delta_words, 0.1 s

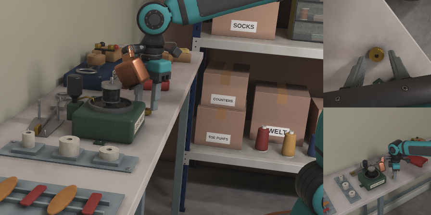R -13 382 1238, -1 100 -1, 77 0 -64, 44. Camera 414, 2 30 95, 100 -7 0

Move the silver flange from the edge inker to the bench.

R left 4 up 39 near 11 tipnear 4 cw 6 tipleft 6
